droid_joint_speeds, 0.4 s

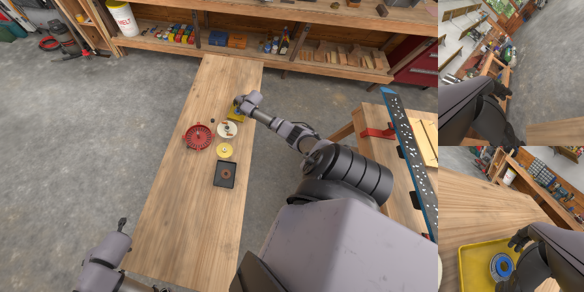R joints 0 43 71 26 -42 31, 436 -651 39, 0 0 -100, 83 -56 0, 65, tips 15 8 124, 24 89 125, 5 89 125, -11 40 66, -27 37 59. L joints 4 4 121 147 99 -150, 451 295 159, -10 21 -97, -69 -72 -9, 96, tips 15 12 123, 26 -105 124, 5 -106 125, -16 -106 122, -40 -102 103. Torso joints 621. Base. Camera 193 -50 831, 23 -34 -91, -83 -55 0

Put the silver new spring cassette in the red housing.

[0.09, -0.09, -0.19, -0.03, 0.10, -0.11, 0.49, 0.000, 0.004, 0.000, -0.004, -0.025, 0.000, 0.000, -0.021, 0.000, 0.001, -0.001, 0.004, 0.001, 0.000, 0.003, 0.00, 0.00, 0.00, 0.00, 0.00, 0.00, 0.00, 0.000, 0.000, 0.000, 0.000, 0.000, 0.000, 0.000, 0.000, 0.000, 0.000, 0.000, 0.000, 0.000, 0.000, 0.000, 0.000, 0.000, 0.000, 0.000]
